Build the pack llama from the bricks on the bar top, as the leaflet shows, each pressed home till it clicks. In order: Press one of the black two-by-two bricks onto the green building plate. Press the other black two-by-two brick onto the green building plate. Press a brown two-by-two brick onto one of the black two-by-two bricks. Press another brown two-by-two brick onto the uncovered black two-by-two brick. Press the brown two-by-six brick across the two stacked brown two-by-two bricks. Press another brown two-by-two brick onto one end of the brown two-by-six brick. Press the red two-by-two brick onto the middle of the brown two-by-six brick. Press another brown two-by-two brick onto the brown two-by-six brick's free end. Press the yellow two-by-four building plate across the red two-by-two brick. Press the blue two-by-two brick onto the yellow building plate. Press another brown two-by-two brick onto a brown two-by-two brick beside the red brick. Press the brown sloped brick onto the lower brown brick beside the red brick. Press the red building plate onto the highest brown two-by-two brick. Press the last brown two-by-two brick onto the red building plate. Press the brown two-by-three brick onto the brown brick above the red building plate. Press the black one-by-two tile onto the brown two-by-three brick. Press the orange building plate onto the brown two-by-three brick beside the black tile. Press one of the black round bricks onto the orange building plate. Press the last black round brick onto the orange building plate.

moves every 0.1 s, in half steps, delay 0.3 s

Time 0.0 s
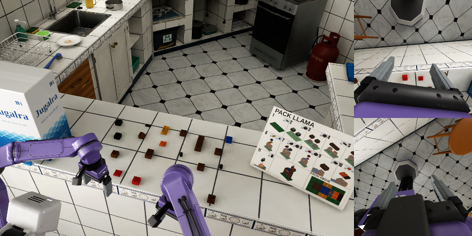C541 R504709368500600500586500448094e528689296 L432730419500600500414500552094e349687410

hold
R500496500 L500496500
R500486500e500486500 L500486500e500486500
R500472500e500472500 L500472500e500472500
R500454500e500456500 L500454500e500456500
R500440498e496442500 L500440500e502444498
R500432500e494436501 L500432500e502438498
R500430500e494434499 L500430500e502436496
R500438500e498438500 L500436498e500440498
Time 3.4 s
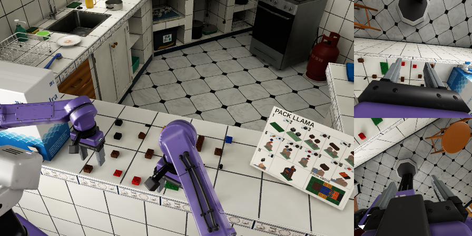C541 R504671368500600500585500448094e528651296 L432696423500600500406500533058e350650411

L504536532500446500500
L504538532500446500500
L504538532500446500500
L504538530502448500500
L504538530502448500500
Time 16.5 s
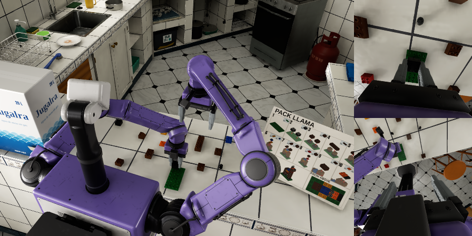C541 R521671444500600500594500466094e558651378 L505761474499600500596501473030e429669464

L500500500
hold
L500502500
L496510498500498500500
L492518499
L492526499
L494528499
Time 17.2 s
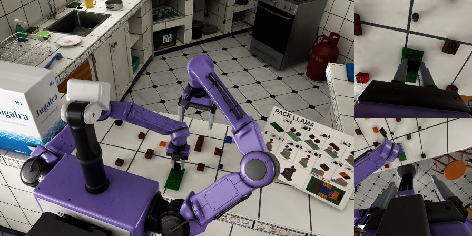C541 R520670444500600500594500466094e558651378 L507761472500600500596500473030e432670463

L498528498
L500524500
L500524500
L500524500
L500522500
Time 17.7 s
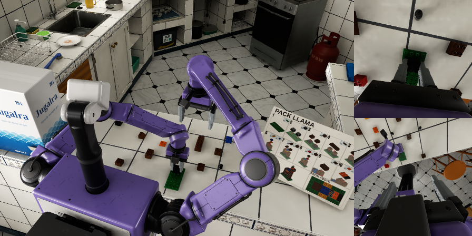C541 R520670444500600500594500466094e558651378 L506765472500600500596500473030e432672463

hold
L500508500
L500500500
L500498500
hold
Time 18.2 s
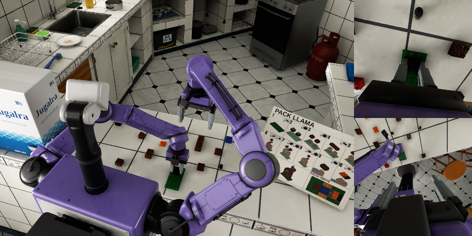C541 R520670444500600500594500466094e558651378 L506768472500600500596500473030e433673464

hold
hold
hold
hold
hold
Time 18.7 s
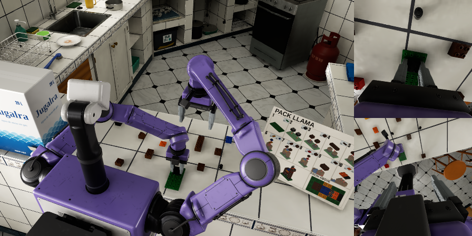C541 R521671444500600500594500466094e558651378 L506768472500600500596500473030e432673464

L500500500500500500515
hold
hold
hold
hold
hold
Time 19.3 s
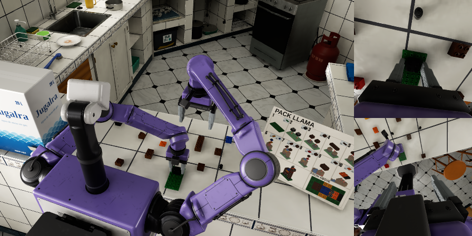C541 R520670444500600500594500466094e558651378 L506768472500600500596500473045e432673464

L498480500
L495460505500500500513
L479446523
L457448545
L430462573
L412480593e427476533
L400492604e422482535
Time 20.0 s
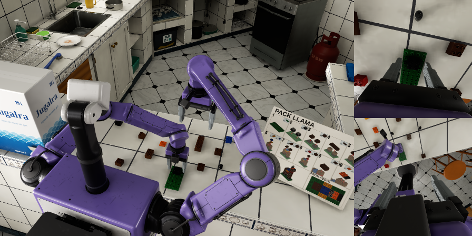C541 R521671444500600500594500466094e558651378 L505764473500600500596500473058e431671464

L396500609e421490533
L394502609e421496533
L394502611e423502531
L394502611e427506529
L394502611e430510524
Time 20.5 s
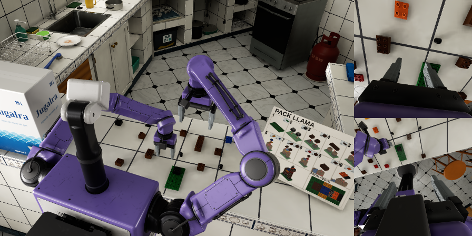C541 R520670444500600500594500466094e558651378 L490759489500600500596500473058e417666470

L392504611e434512522
L392502611
L392502611
L394502611
L394502611
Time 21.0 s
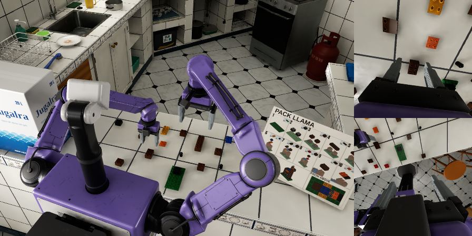C541 R520671444500600500594500466094e558651378 L470759510500600500596500473058e403667475

L394502611
L394504611
L394502611
L394504609
L398502605500502500500
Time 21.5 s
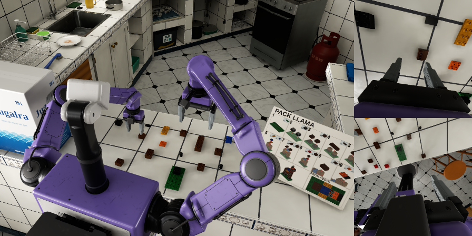C541 R520670444500600500594500466094e558651378 L450760531500600500596500473058e394672479

L412502589
L432500570
L459500543
L479500523502500502500
hold
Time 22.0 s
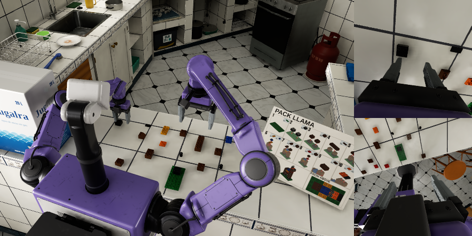C541 R520670444500600500594500466094e558651378 L433760549500600499596500473058e390681482

L498498502
hold
hold
L500520500500500500488
L502538500
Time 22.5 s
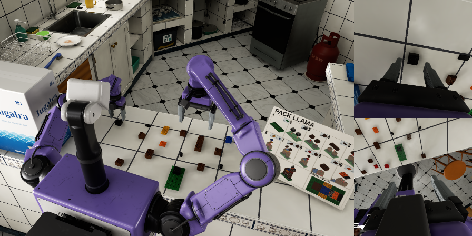C541 R520670444500600500594500466094e558651378 L426760556500600500596500472058e391685483

L502554500
L502556500
L500542502
hold
hold
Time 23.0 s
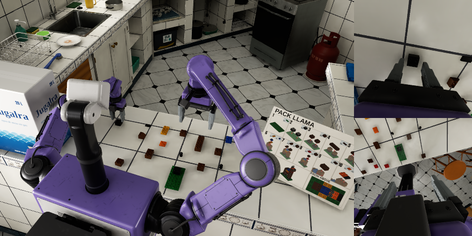C541 R520670444500600500594500466094e558651378 L426764556500600500596500472046e392687483

L500502498500500500460
L500500498500500500460
L500500500500500500465
hold
hold
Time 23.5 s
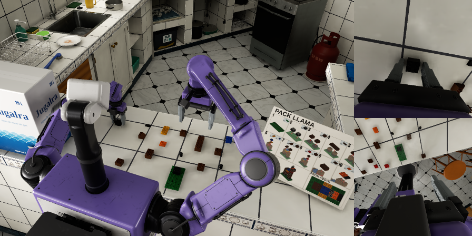C541 R520670444500600500594500466094e558651378 L426770557500600500596500472035e393690484

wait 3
L500478500
L502458498
L510438485
L524434465e486432486
L547446436e480422480
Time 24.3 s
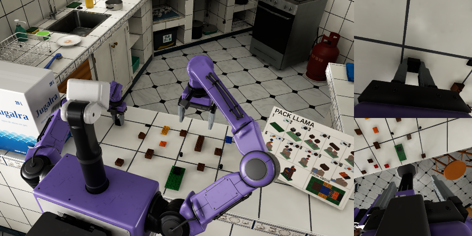C541 R520671444500600500594500466094e558651378 L426769557500600500596500472030e393690484

L568464407e483422478
L583482387e485430478
L590492379e495440478
L592498376e504448479
L592500376e514456480
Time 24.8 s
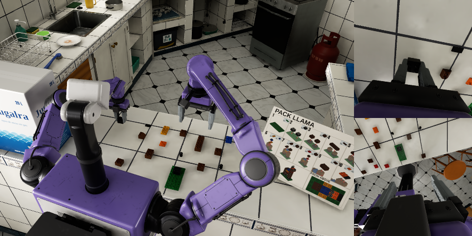C541 R520670444500600500594500466094e558651378 L433759548500600500596501472030e390679481

L594500374e522460481
L594500374e530464480
L594500374e538468481
L592500376e544472481
L592500376e550476480
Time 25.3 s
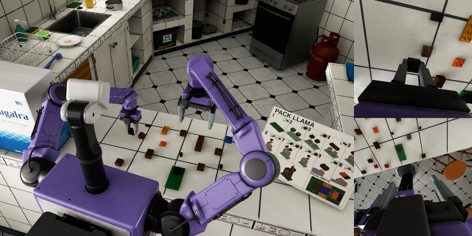C541 R520670444500600500594500466094e558651378 L450758524500600500596501473030e391668477

L592500376e556478479
L592500374e562482477
L592500374
L592500374
L594500376500498498500
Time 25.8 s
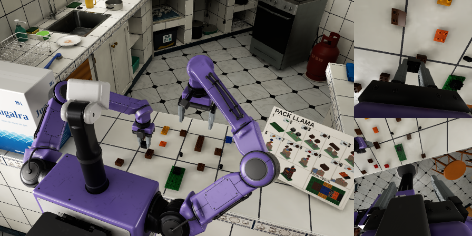C541 R520670444500600500594500466094e558651378 L468758501499600500596501473030e399663474

L592500374
L592502376
L592502376
L589504383e583506456
L575510401
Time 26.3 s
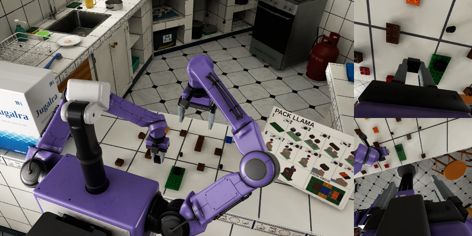C541 R520670444500600500594500466094e558651378 L485758478500600500596500473030e412661469

L555514423
L533514452
hold
hold
hold
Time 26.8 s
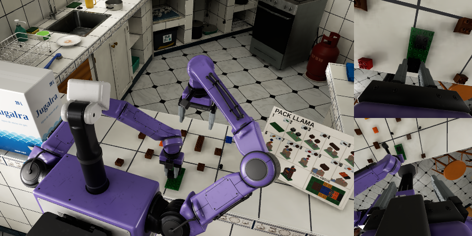C541 R521670444500600500594500466094e558651378 L500760458500600500596500473030e427662461

hold
hold
L500514500
L500526502
L500534502
L500534502
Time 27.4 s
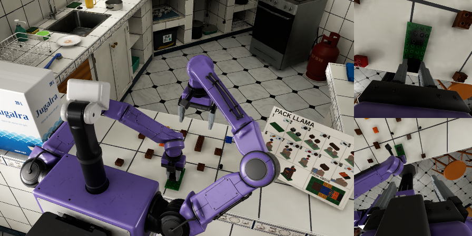C541 R520670444500600500594500466094e558651378 L501761456500600500596500473030e429663460

L500528500
L500524500
L500524498
L500524500
L500522500
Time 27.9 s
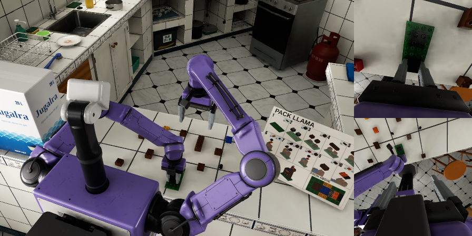C541 R521671444500600500594500466094e558651378 L501766457500600500596500473030e431666461

hold
L500508500
L500500500
L500498500
hold
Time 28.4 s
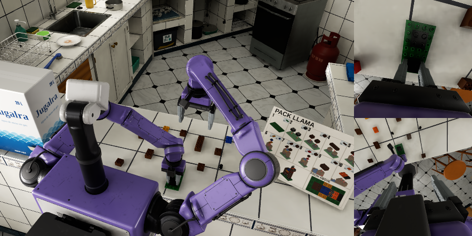C541 R520670444500600500594500466094e558651378 L501768457500600500596500473030e432667461

hold
hold
hold
hold
hold
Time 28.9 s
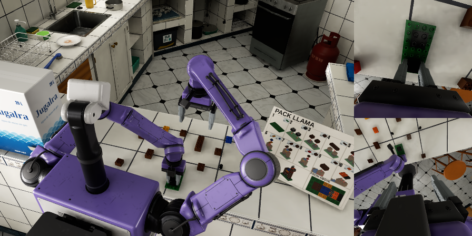C541 R521671444500600500594500466094e558651378 L502768457500600500596500473030e431667461

L498500500500500500515
hold
hold
hold
hold
hold
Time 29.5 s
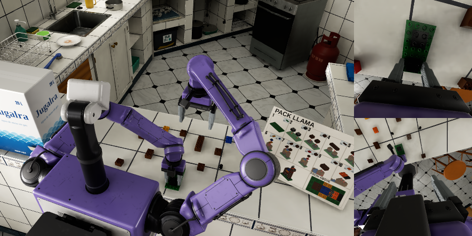C541 R520670444500600500594500466094e558651378 L501768457500600500596500473045e431667461

R503518508500500500464 L500480500
R506540515 L496460502500500500513
R509572529500498500500 L476446515
R515600541e538554532 L447446530e443454511
R518620548500496500500e541566537 L413462551e420454522
R518630552e541572539 L389478565e405458527
